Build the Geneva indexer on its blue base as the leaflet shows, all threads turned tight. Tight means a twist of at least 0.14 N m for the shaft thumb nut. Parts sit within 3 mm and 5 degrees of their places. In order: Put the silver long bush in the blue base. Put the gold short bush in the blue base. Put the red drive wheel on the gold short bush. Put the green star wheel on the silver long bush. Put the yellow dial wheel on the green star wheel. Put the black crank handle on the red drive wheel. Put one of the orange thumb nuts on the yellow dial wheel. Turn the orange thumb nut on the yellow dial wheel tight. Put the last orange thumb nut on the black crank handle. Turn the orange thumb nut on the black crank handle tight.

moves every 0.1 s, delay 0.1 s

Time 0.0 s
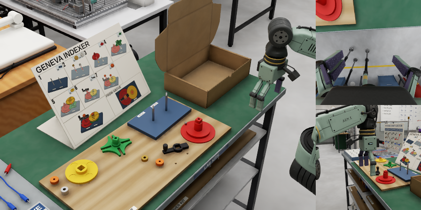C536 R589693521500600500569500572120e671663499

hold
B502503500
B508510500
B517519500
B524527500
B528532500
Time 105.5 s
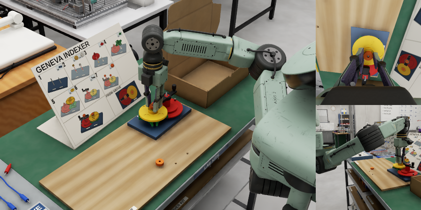C536 R496703531500600501418500557024e584660524

hold
hold
R500500499499500500510
R500500499499500500506
hold
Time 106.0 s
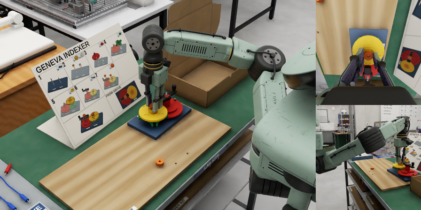C536 R496703531500600500420500561026e584661524

hold
hold
hold
R500493500
R500485499500500500505
R500476495
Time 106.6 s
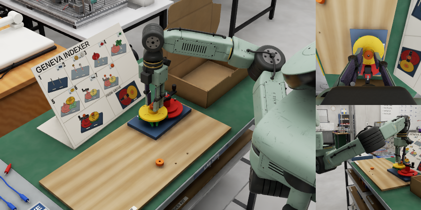C536 R496701531500600500420500561030e584661524

R501471488
R503482474501499499500e502486493
R505497459e507490494
R506510452500498500500e506504501
R505516451499498500500e501514507
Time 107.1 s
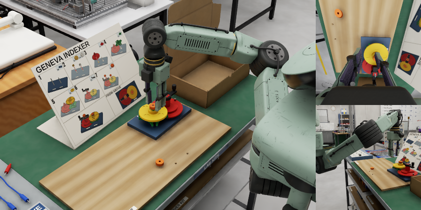C536 R498693517500600501420499560035e585655521

R505518452499498500500
R505518451499498500500
R506518450499498500500
R505519453499498500500e489506504
R504523460e485515508
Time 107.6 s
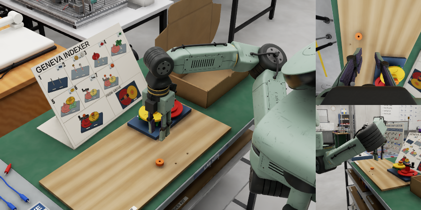C536 R501704489500600501417499556035e583659523

R503526471499499500500
R502523484
R501517493
R500509499
hold
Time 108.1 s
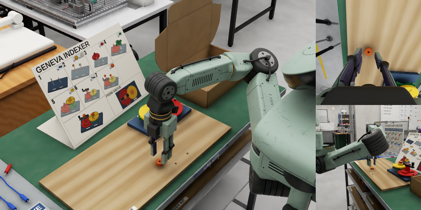C536 R502714480500600501417500556035e579664526

R500501500
hold
hold
hold
R500505500
R500511500
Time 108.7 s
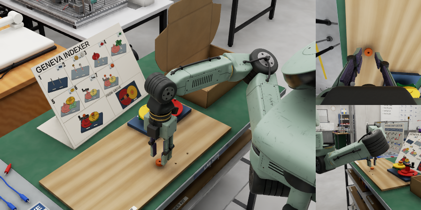C536 R502715480500600500417500556035e579665526

R500514500
R500512500
R500507500
hold
hold
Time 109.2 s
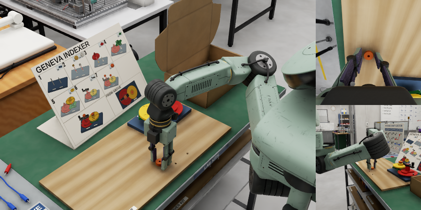C536 R502720480500600500417500556035e579667527

R500500500500500500482
hold
hold
hold
hold
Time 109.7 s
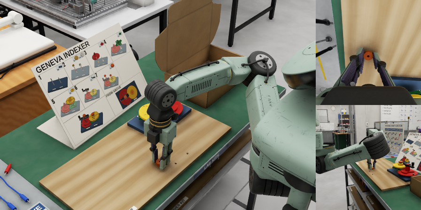C536 R502720480500600500417500556024e579667527

hold
hold
hold
R500494500e500494497
R500486501
R500475505500499500500
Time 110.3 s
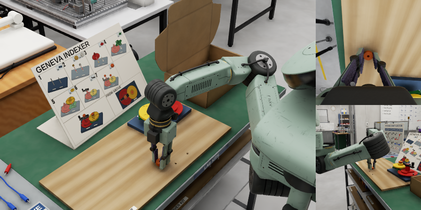C536 R502719480500600500417500556024e579667527

R501469511500496499500
R502469522500489499500e507498499
R503474533500481500500e510507502
R504478542500473500500e511513504
R504481547500468500500e513505501
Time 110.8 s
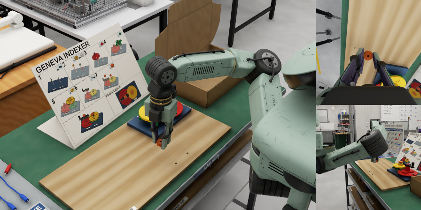C536 R502705490500600500409500541024e582666526

R504483546501466500500e514494496
R505482547501465500500e513491495
R505483547501466500500e510490495
R504482548501465500500e505493497
R504483546501465500500e502492496
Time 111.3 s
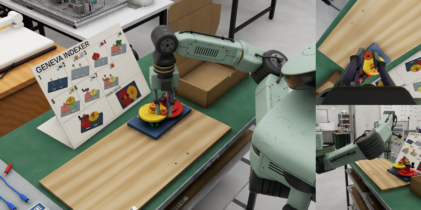C536 R505694515500600499402500479024e589665525

R504484546501466500500e498495498
R504484547501469500500e496492497
R504489545501475500500e496491497
R503504534502483500500e499500500
R501519521502491500500e502510504
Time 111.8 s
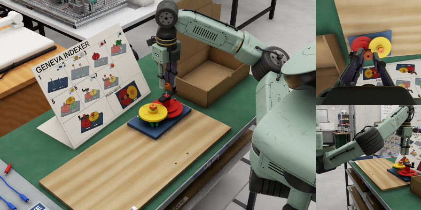C536 R507686542500600499432499427024e588662524

R500522510e504512504
R500516503e504509503
R500508500e503504501
hold
R500501500
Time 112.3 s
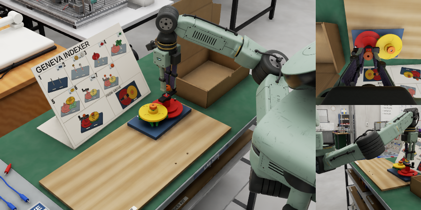C536 R508694546500600501436501423024e589666525

hold
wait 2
R499502499
R499504499
R500505500499500500500
R500506500
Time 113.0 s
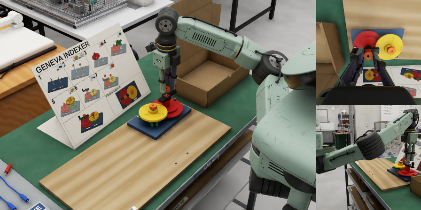C536 R507695546500600500436501423024e589666525

R500507500
R500507500
hold
hold
hold
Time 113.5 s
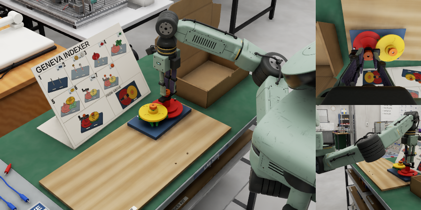C536 R507698546500600500436500423024e590668526

R500501500500522500500e503493497
R500501500500545500500
R500501500500553500500e504486494
R500501500500554500500
R500501500500555500500e503484492
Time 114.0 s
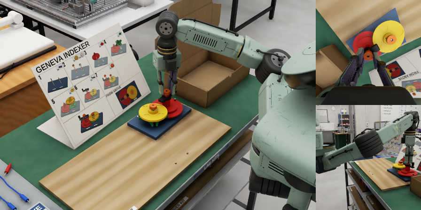C536 R507698546500600500403500477024e591664524

R500501500500554500500
R500501500500555500500
R500501500500554499500e500496498
R500501500500554500500
R500501500500554500500e500501501
